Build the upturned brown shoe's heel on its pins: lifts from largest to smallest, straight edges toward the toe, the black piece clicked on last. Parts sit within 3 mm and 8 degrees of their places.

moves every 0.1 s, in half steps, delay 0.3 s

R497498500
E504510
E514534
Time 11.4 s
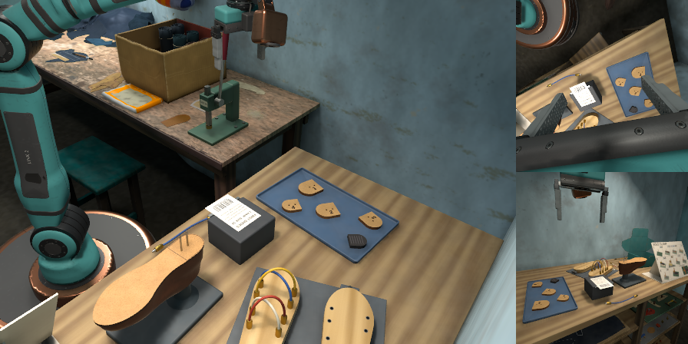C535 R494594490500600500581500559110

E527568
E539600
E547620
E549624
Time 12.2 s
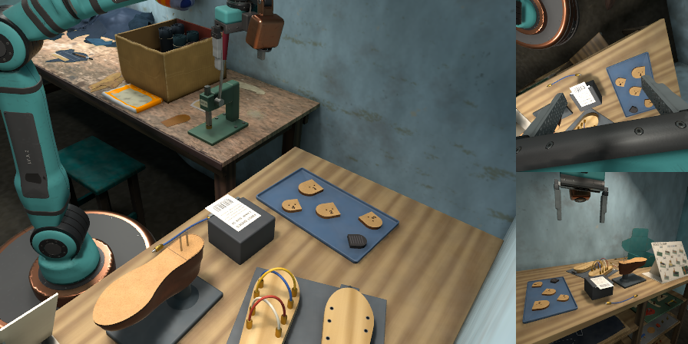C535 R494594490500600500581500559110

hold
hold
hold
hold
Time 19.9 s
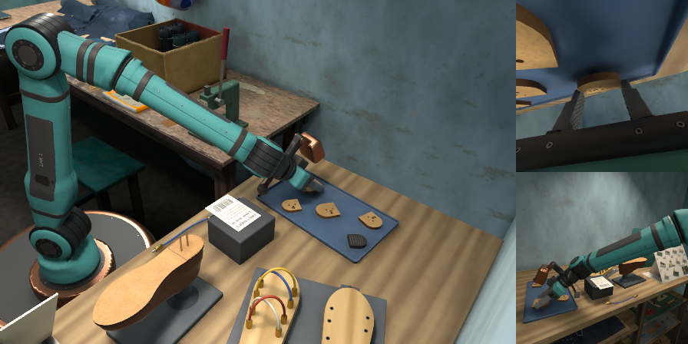C535 R546677486565563542445500584053

R471426458498544499500
R472438457498548499500
R472446458500548500500
R470450456500546500500
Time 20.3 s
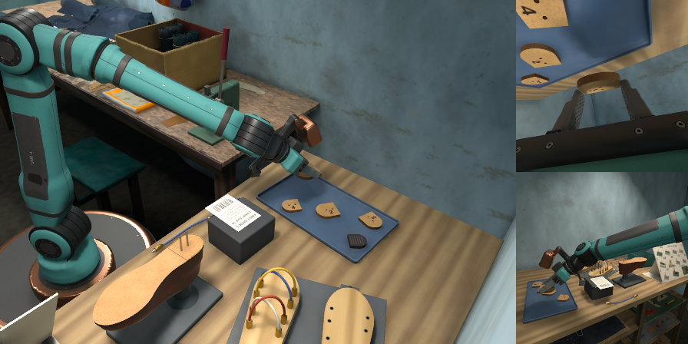C535 R542661480570563533458500591053

R468452455500546498500
R468454453500548500500
R465456454500548500500
R464456452498548500500
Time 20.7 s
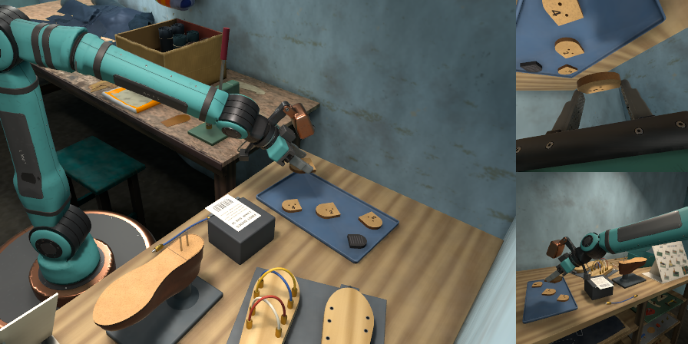C535 R537652473576563512485500599053

R462456451498548500500
R463458450500548500500
R463458450500548500500
R461458450500548498500
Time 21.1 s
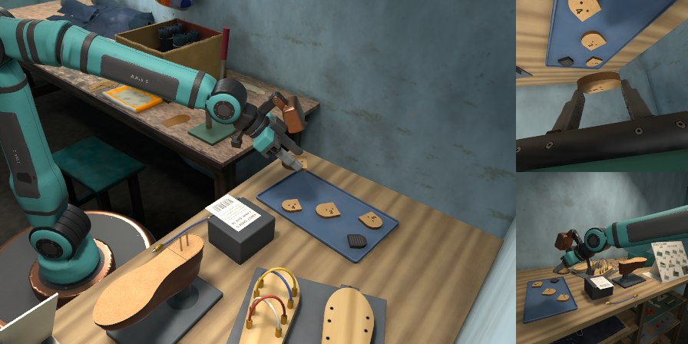C535 R531645464577563490514500599053

R460460450498548501500
R460462449498548501500
R457462450498550501500
R456462449500550500500
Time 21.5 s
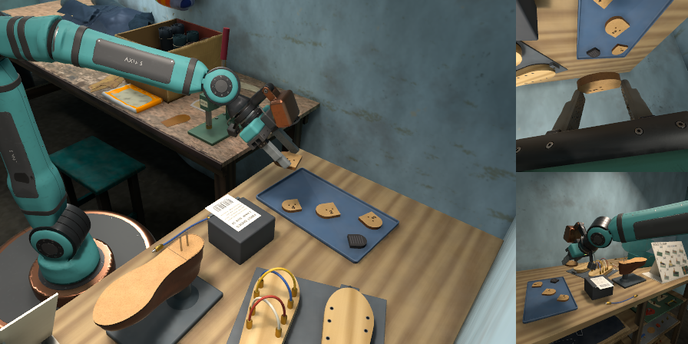C535 R525638456571563469541499591053

R456462450500548500500
R455464451500548500500
R455464452499548501500
R453466451500548503500
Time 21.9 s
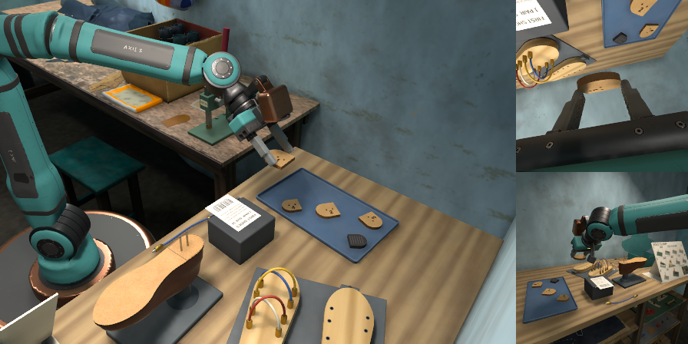C535 R518631447559563449566499575053

R455466451500548503500
R454468451501548503500
R454468452500548500500
R453470452500548500500
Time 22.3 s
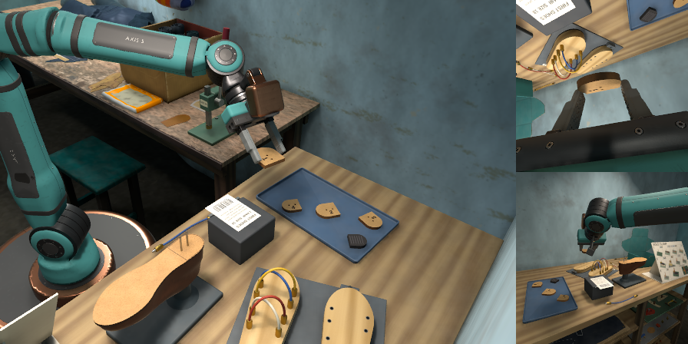C535 R511625438542563435584499554053

R451472452499548502500
R451476452501548503500
R451478450501548502500
R450480450500550502500
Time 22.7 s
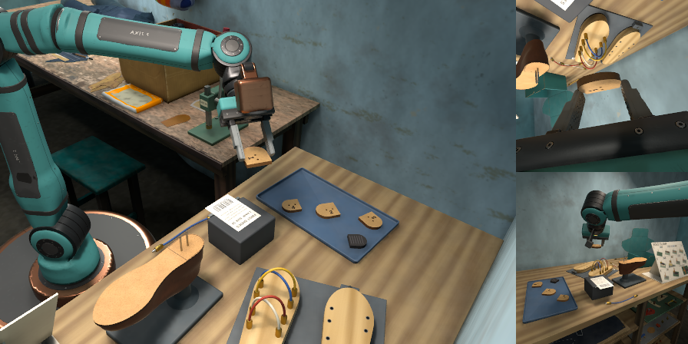C535 R503619429523563426596499528053

R447482450500550502500
R447488452500548502500
R448494452502548502500
R448498452502548502500
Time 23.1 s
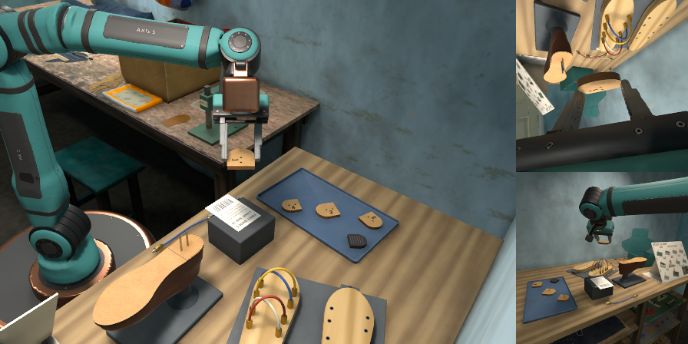C535 R495616420500563422600499499053

R448504453500548502500
R448512452501548502500
R444524449501546502500
R444538446503544501500
